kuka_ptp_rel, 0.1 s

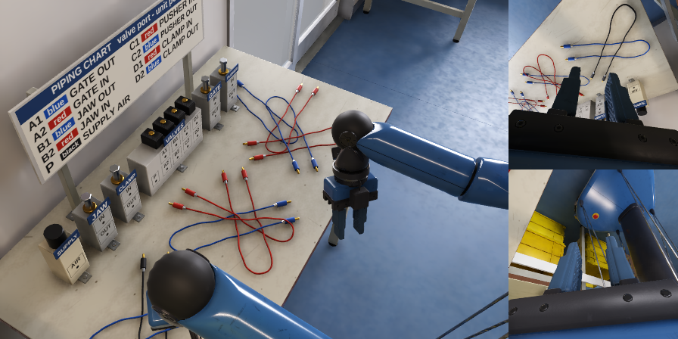R joints -2 -4 100 15 -109 -130, 362 -151 191, -24 23 -94, -71 -71 0, 34. L joints 5 11 105 14 -107 -53, 524 205 312, 17 -22 -96, 79 61 0, 34. Torso joints 845. Base. Camera 316 465 1030, 26 -60 -76, -90 -44 4

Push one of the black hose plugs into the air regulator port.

R: PTP_REL {A1 -0.30, A2 0.04, A3 -0.04, A4 -0.09, A5 0.07, A6 -0.30}
